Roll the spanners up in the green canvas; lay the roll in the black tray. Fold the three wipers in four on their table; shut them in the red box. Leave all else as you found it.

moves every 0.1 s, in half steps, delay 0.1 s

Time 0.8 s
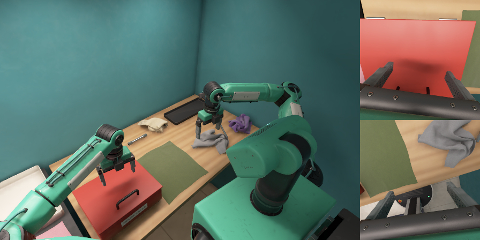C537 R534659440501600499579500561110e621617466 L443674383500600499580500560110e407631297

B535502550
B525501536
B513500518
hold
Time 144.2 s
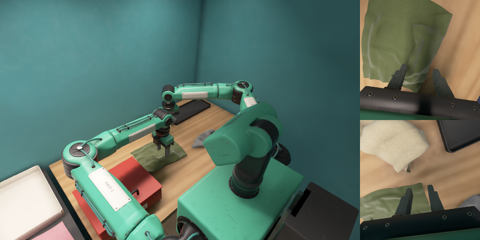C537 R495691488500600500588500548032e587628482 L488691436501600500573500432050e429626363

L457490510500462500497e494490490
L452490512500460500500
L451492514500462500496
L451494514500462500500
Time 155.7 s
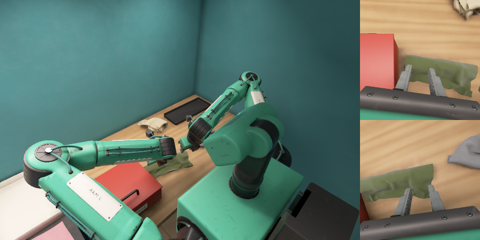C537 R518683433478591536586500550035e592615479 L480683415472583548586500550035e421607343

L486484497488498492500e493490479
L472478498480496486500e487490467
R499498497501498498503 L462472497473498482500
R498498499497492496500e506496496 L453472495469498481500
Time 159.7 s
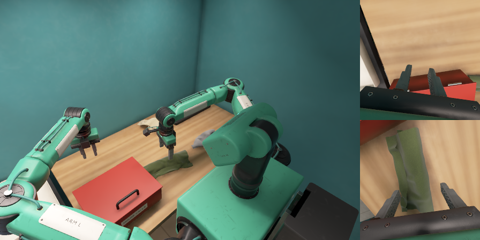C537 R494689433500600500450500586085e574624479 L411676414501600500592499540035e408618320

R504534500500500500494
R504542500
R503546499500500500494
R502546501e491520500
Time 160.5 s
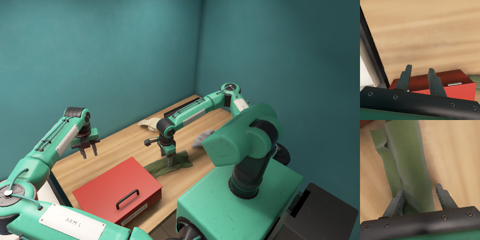C537 R494705434500600500449500586065e572632480 L411676414501600500592499540035e408618320

hold
hold
R501498498500500500494
hold
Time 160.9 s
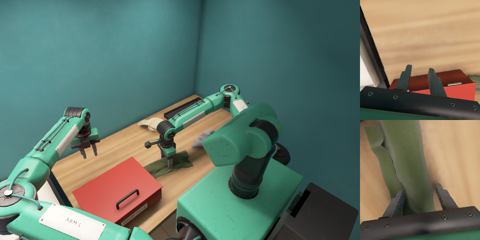C537 R494707434500600500450500586061e572633480 L411676414501600500592499540035e408618320

R502498501500500500497
R502498501500500500494
R500498500500500500494
R500500500500500500494
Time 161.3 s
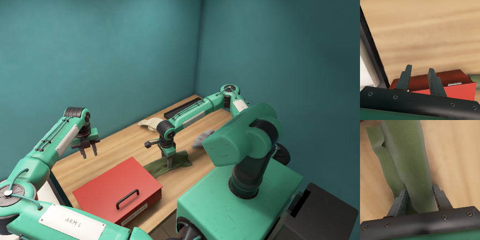C537 R494707434500600500450500586050e572633480 L411676414501600500592499540035e408618320

hold
hold
R503498499500500500494
hold
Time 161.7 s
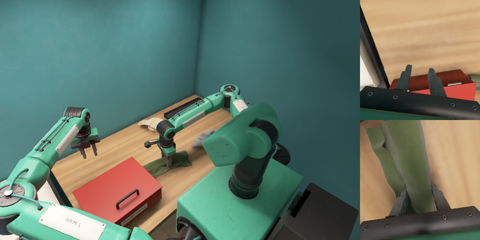C537 R494707434500600500449500586044e572633480 L411676414501600500592499540035e408618320

R500498500502500501494
hold
R501498498
hold
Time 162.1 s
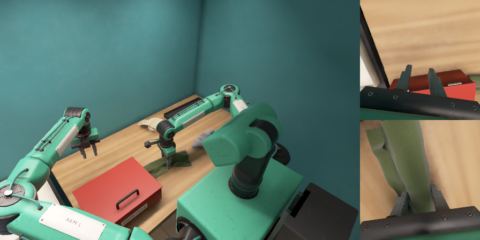C537 R494707434500600500449500586045e572633480 L411676414501600500592499540035e408618320

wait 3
R502498501
hold
hold
R501498498
hold
hold
R502484501
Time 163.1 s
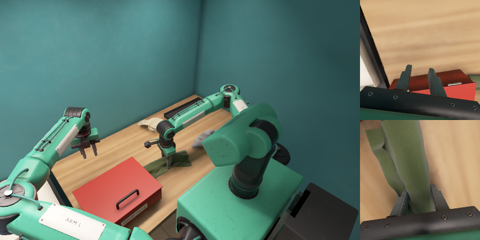C537 R494707434500600500449500586045e572633480 L411676414501600500592499540035e408618320

R505468504
R507452508
R511442510
R513436515e522468500
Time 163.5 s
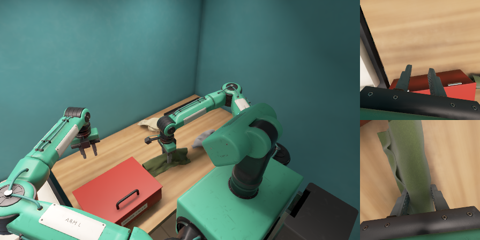C537 R495699436500600500449500586045e575629480 L411676414501600500592499540035e408618320

R513436520e524472501
R515438523e529474501
R519442525e531476500
R520448528e531482500
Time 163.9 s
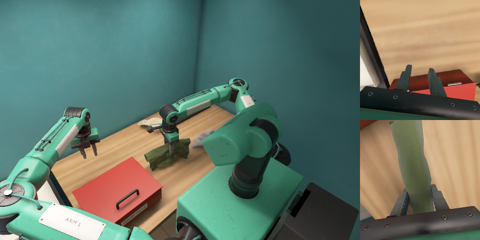C537 R498686441500600500449500586045e582623480 L411676414501600500592499540035e408618320

R517456524e527484500
R514466518
R509476513
R505488507
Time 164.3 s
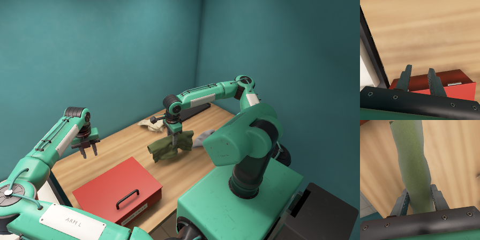C537 R501679445500600500449500586045e586621480 L411676414501600500592499540035e408618320

hold
hold
hold
hold
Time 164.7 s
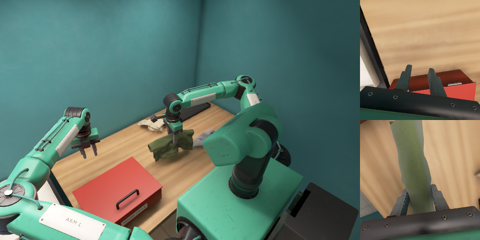C537 R501679446500600500449500586045e587620480 L411676414501600500592499540035e408618320

hold
hold
hold
hold
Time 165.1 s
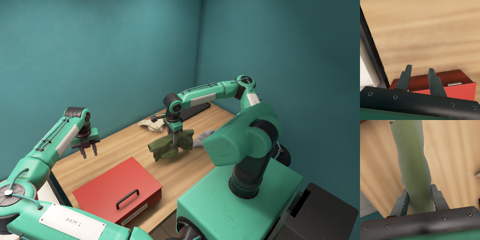C537 R501679446500600500449500586045e587620480 L411676414501600500592499540035e408618320

hold
hold
hold
hold
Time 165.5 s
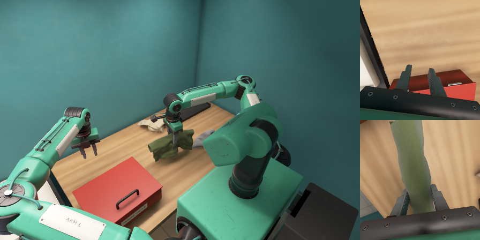C537 R501679446500600500449500586045e587620480 L411676414501600500592499540035e408618320

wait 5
R505494509500508500500
R508490520500518500500
R511486532499528502500
R514484540499536502500
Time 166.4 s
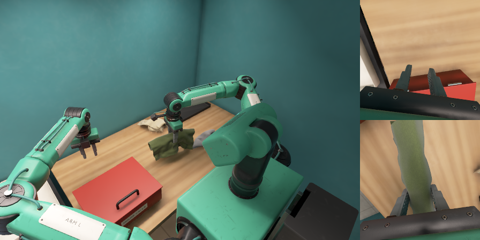C537 R502678449500600500457500590045e590620480 L411676414501600500592499540035e408618320

R514484545500540500500
R514486545501540498500
R515488547500538500500
R513488546502538501500e521496499
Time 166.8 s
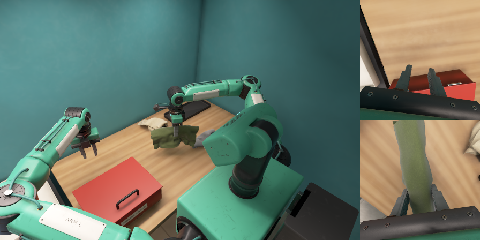C537 R505675459500600500485500599045e596621480 L411676414501600500592499540035e408618320

R515490547502540501500e519494498
R513490546500540500500e516498499
R515496547498538499494e515506501
R511498537500530500500e509504500
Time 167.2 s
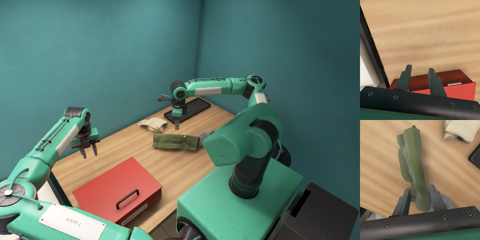C537 R508673469500600500515500599039e600620480 L411676414501600500592499540035e408618320

R505500516
R502498501502504501494
hold
R502498496500500500494
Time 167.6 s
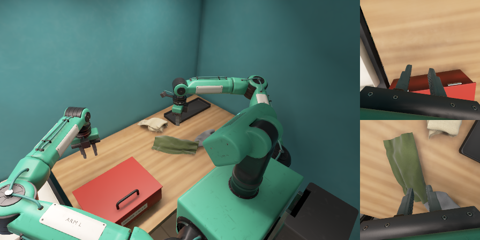C537 R509674473500600500525500597027e601620480 L411676414501600500592499540035e408619320

hold
R501498498500500500494
hold
R501498498500500500495
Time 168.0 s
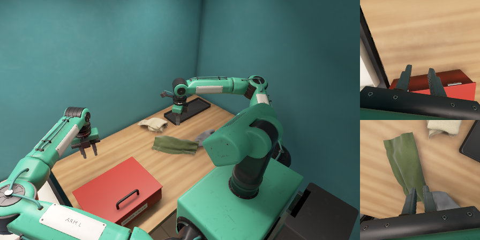C537 R509674473500600500525500597015e601620480 L411676414501600500592499540035e408619320

hold
R501498498500500500497
hold
R499504493502500501515
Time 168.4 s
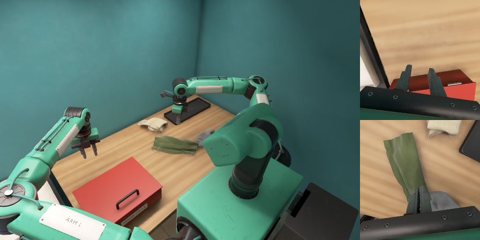C537 R509674473500600500525500597003e601620480 L411676414501600500592499540035e408619320

R496516485
R494532477500498500540
R491550469
R490560466500496500540
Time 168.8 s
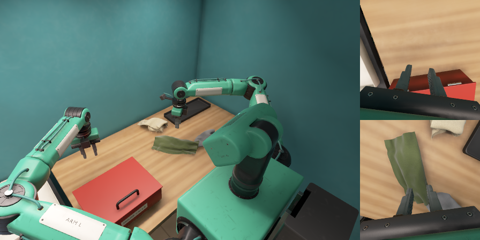C537 R507679469500600500524500597050e599623481 L411676414501600500592499540035e408619320

R492564471500496500537
R494564481500498500528e482522505
R498566490e485522504
R500564496e491526505
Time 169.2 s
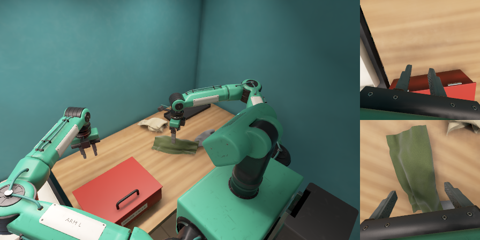C537 R506693465500600500522500597102e596628482 L411676414501600500592499540035e408619320

R501558498e489526504
R501548498
R501534498
R501522498500498500494
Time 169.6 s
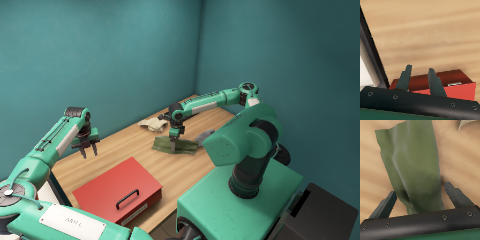C537 R506705464500600500522500597102e595632482 L411676414501600500592499540035e408618320

R502508496
R500500496500500500494
R500498496
R501498494500500500494
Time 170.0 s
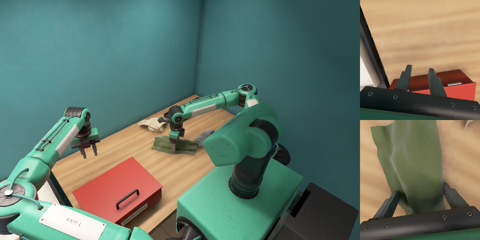C537 R505707464500600500522500598090e594633482 L411676414501600500592499540035e408618320

R501498494
R499498493502500501494
R500498491
R500498491500500500494
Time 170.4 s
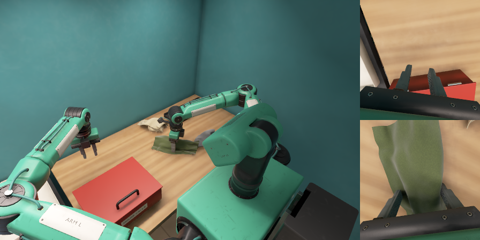C537 R505707463500600500522500598078e594633482 L411676414501600500592499540035e408618320

R500498491
R499498493500500500494
R499498493
R502498492500500500494
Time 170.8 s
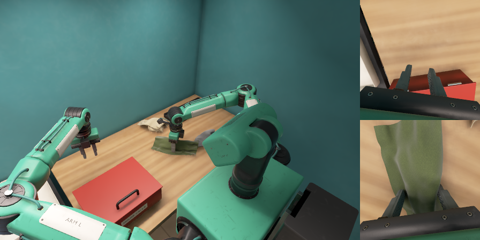C537 R505707462500600500522500598066e593633482 L411676414501600500592499540035e408618320

R502498492
R499498493500500500494
R499500493
R499500493500500500494
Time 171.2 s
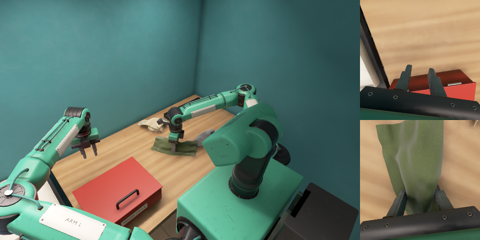C537 R505707460500600500522500598054e592633482 L411676414501600500592499540035e408618320

hold
R501498498499500502497
hold
R501498498500500500500
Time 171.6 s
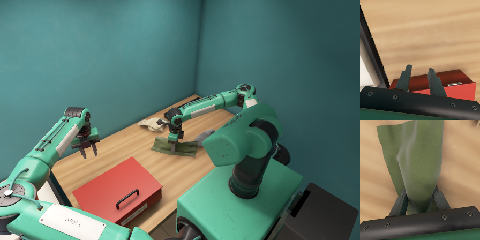C537 R504707460500600500522500598048e592633482 L411676414501600500592499540035e408618320

R501498498
hold
hold
hold
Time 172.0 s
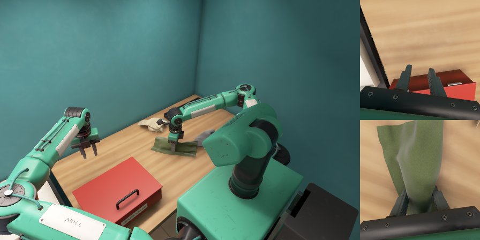C537 R504707460500600500522500598046e592633482 L411676414501600500592499540035e408618320

hold
hold
R501498498500500500506
hold
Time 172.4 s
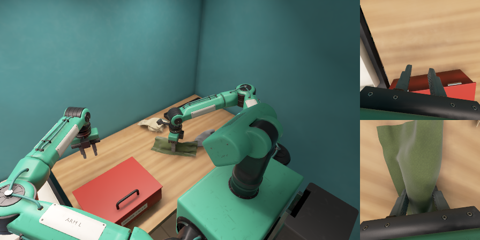C537 R504707460500600500522500598046e592633482 L411676414501600500592499540035e408618320

hold
hold
R501498498500500500506
hold
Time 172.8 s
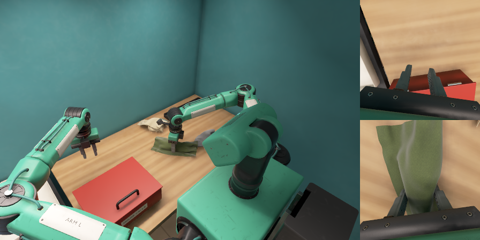C537 R504707460500600500522500598058e592633482 L411676414501600500592499540035e408618320

R501498498500500500506
hold
hold
R503480499
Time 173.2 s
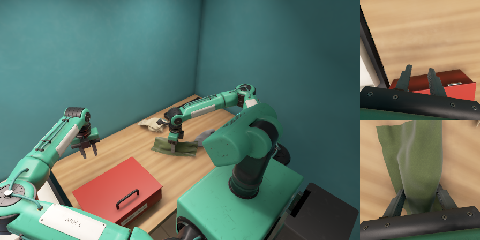C537 R504707460500600500522500598064e592633482 L411676414501600500592499540035e408618320

R501452498
R501434498500504500500
R501432498500508500495
R505446498500516500500
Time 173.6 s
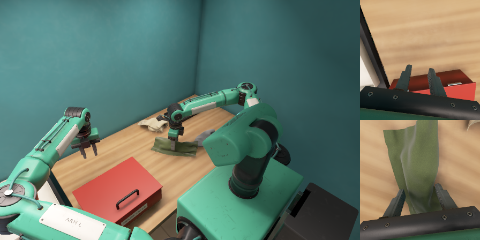C537 R504697460500600500524500597064e594629482 L411676414501600500592499540035e408618320

R512468499500528500500e508482497
R519484498500536500495
R524486496500538500500
R527488495500536500496
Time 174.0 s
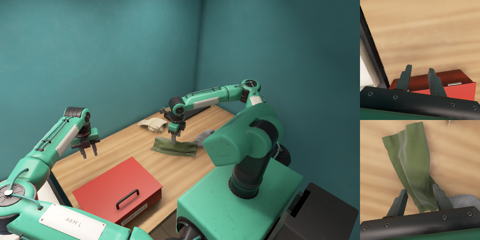C537 R506691460500600500541500591054e596626481 L411676414501600500592499540035e408618320

R529490494500536500500
R532492494500536500496 L512498508500504500500
R532492494500536500500 L525498521500510500500
R530494493500536500495e524492496 L542500536500516500500
